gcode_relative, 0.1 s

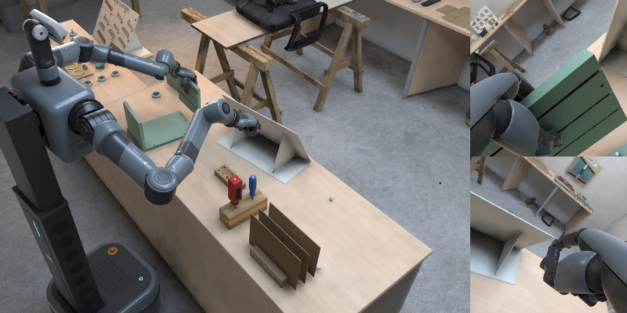R 547 -424 337, 13 -4 -99, 96 -26 14, 0, tips 35 77 94, 30 110 120, 6 40 65, -13 38 59. L 732 124 192, 0 0 -100, -97 25 0, 9, tips 17 -34 123, 25 -59 125, 6 -59 124, -14 -59 120. Base. Camera -464 -1336 1466, 53 51 -67, 70 -72 1

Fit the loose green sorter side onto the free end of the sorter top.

T2 G91 G1 X0.1 Y0.2 Z-4.0 A0.0 B0.0 C0.0 S0.0
